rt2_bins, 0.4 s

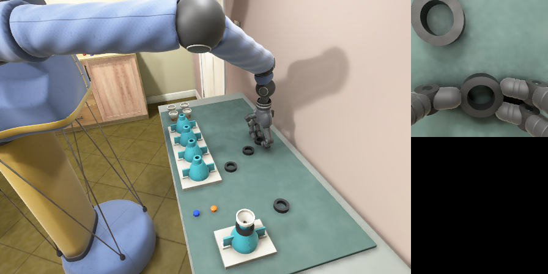R 896 -128 15, 0 0 -100, -13 99 0, 39, tips 0 -31 158, 15 32 160, -15 30 160. Base. Camera 551 -953 668, 9 81 -58, 99 -16 -6

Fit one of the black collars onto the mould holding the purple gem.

0 128 128 138 128 128 128 215 128 128 128 128 129 128 128 129 129 128 128 128
